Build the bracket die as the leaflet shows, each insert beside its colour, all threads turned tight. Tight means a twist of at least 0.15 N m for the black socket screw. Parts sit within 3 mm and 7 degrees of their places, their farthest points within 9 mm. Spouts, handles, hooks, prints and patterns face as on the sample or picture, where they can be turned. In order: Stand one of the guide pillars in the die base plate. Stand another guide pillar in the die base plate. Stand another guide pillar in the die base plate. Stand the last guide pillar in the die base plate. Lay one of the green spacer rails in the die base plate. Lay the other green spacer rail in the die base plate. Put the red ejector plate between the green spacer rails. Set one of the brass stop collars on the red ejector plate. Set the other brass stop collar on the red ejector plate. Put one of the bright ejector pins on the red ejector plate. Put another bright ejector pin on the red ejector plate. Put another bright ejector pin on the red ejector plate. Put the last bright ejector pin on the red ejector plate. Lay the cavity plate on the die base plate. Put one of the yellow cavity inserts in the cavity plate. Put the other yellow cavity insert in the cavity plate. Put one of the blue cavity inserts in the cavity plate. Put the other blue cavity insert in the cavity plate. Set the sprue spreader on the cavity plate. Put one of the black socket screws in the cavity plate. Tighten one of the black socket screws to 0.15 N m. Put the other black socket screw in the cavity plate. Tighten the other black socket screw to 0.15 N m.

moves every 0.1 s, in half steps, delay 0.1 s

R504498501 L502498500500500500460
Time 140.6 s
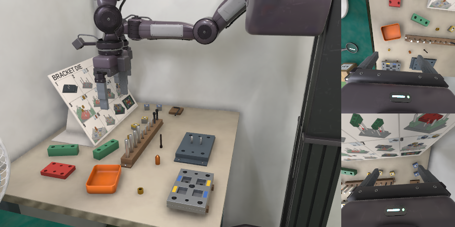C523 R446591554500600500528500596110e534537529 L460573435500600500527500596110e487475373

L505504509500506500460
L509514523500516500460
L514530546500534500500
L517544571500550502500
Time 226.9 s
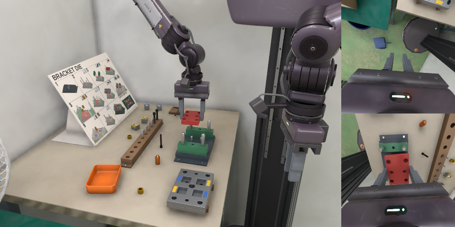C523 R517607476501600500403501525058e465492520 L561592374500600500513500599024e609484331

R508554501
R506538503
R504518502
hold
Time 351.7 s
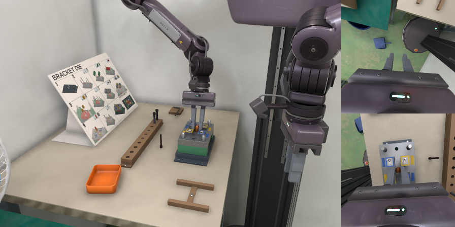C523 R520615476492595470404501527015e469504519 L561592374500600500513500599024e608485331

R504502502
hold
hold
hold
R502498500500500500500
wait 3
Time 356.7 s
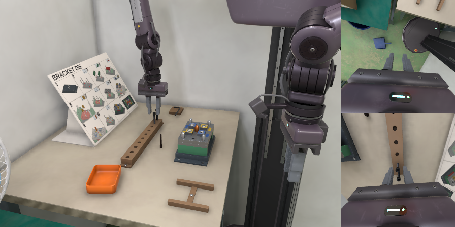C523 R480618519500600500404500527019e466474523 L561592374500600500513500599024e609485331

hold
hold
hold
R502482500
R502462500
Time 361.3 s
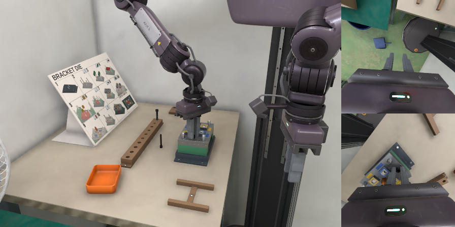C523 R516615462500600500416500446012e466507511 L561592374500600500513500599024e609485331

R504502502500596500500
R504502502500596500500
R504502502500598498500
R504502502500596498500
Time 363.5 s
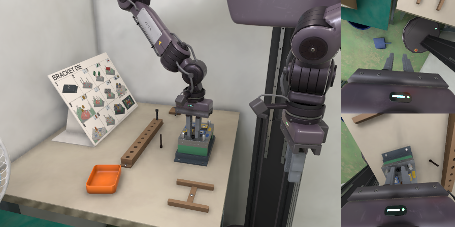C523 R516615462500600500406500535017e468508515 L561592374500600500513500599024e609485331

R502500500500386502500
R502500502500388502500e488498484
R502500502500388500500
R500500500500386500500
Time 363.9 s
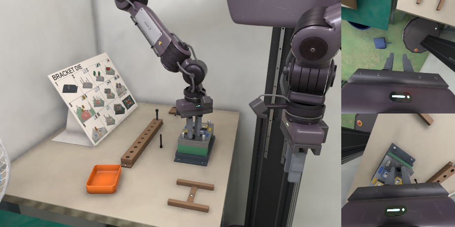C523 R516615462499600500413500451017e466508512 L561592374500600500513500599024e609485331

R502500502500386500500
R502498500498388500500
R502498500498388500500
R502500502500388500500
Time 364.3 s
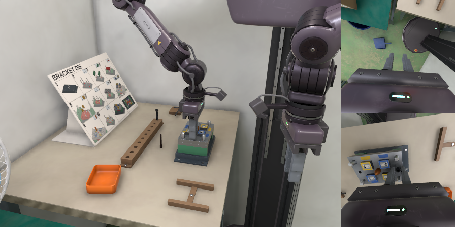C523 R516615462500600500481500402017e464507510 L561592374500600500513500599024e609485331

R502500500500388500500
R502500500498386500500e488494482
R504500502498386500500
R502498502498386500500
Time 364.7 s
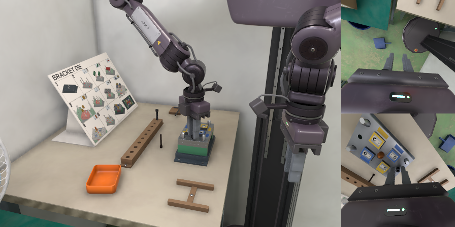C523 R516615462500600499562500422017e462506507 L561592374500600500513500599024e609485331

R504498502500388500500
R502500502500388502500
R502500500498386500500
R502500500498388500500
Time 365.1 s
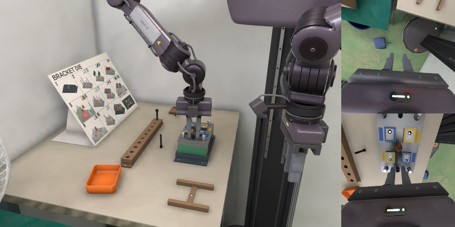C523 R516615462500600500600500496017e461505504 L561592374500600500513500599024e609485331

R502500502500388500500e487496476
R502498502500386500500
R502498500500394500483
R502500500500432500500
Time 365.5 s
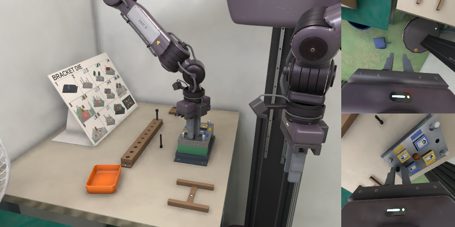C523 R516615462501600500568499573017e458504500 L561592374500600500513500599024e609485331

R502500502500480500500
R503500504500540500500
R504500502500590500500
R504500502500612500500
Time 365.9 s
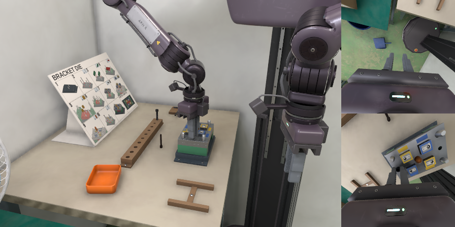C523 R516615462501600500570500571011e458504499 L561592374500600500513500599024e609485331

R504500502500616500500
R504500502502616500500
R504500502502614500500
R504500502500614500500e507502509
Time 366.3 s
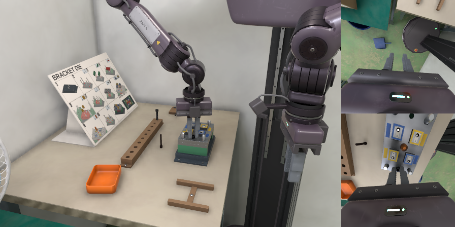C523 R516615462500600500600500492011e460505504 L561592374500600500513500599024e609485331

R504500502500616500500
R506500503502616500500
R506500503500616500500
R506500503500614500500
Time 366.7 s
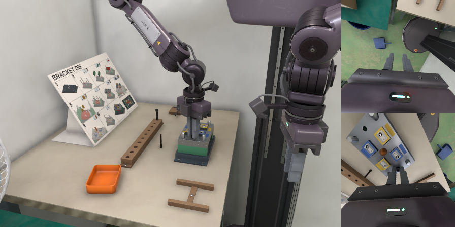C523 R516615462499600500558500419011e462506506 L561592374500600500513500599024e609484331

R506500503500616498500
R506500503500616498500
R506500501502614498500
R506500501502616498500e504508502
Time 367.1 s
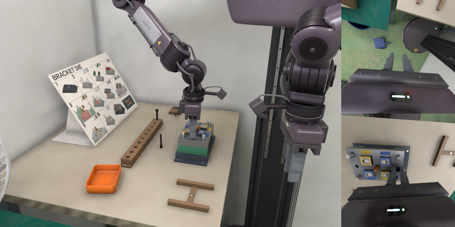C523 R516615462499600500475499403011e464506510 L561592374500600500513500599024e609484331

R506500501500616500500
R506500501500614500500
R506500501500616500500
R504500501500616500500
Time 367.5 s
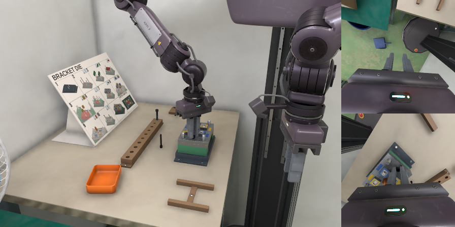C523 R516615462499600500410499456011e466507512 L561592374500600500513500599024e609485331

R504500501500616498500
R504500501500616500500
R504500501500614500500e505504505
R504500501500614500500
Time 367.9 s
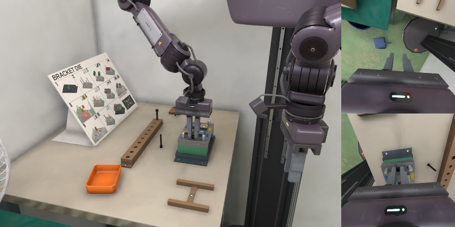C523 R516615462499600501409499542011e468508514 L561592374500600500513500599024e609485331

R504500501500614500500
R504500501500614498500
R502500500500606498510
R502500500500568500507
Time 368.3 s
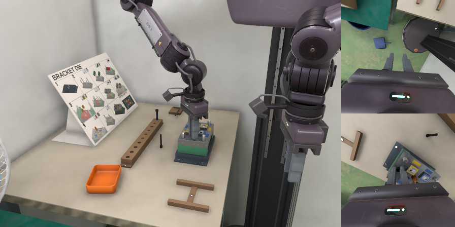C523 R516615462501600500473500596011e470509517 L561592374500600500513500599024e609485331

R502500500500526500500
R502500500500506500500
hold
hold
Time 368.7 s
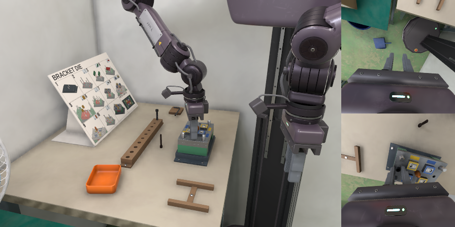C523 R516615462501600500494500600018e471509518 L561592374500600500513500599024e609485331

R502498502
hold
hold
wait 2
R502500500500452500500
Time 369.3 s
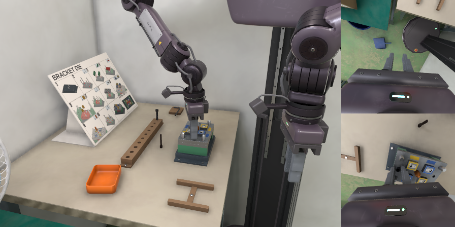C523 R516615462501600500494500600018e471509518 L561592374500600500513500599024e609485331

R502500500500404502500
R502500502498388502500
R502500502498386500500e486494484
R502500500500386500500
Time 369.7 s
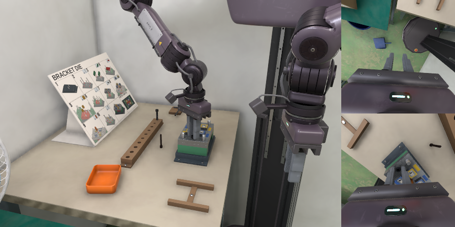C523 R516615462500600500432500573018e469509516 L561592374500600500513500599024e609485331

R502500500500386500500
R504498502500388500500
R502498502500388500500
R502500500500386500500
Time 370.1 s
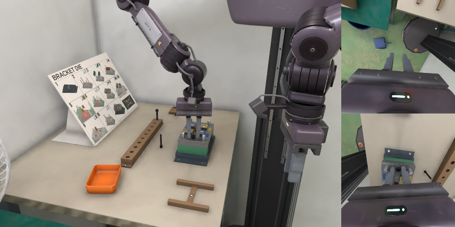C523 R516615462500600500400500496018e467508513 L561592374500600500513500599024e609485331

R502500500498386500500
R502500502498386500500e488494486
R502500502498388502500
R502498500498388502500
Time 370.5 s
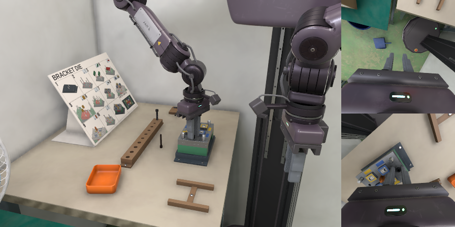C523 R516615462500600500439500421018e465507511 L561592374500600500513500599024e609485331

R504498502500386500500
R502500500500386500500
R502500500500388500500
R502500502500388500500
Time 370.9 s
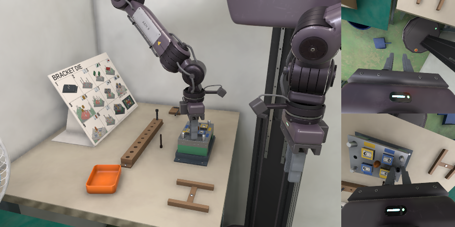C523 R516615462500600500521500402018e463507509 L561592374500600500513500599024e609485331

R502500502498386500500e490494483
R502498502498386500500
R502498500498386500500
R504500501500388500500
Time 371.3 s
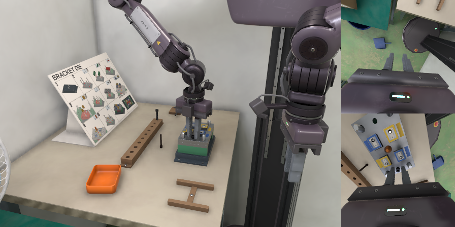C523 R516615462501600500588499453018e461505506 L561592374500600500513500599024e609485331

R502500502500386502500
R502500502498386500500
R502498500498394500483e489494478
R502498502500432500500
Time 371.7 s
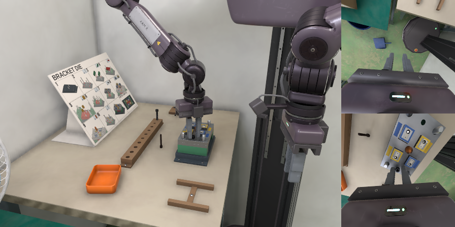C523 R516615462501600500593500536018e460505503 L561592374500600500513500599024e609485331

R502500502500480500500
R504500502500540500500
R502500502500588500500
R504500502500610500500
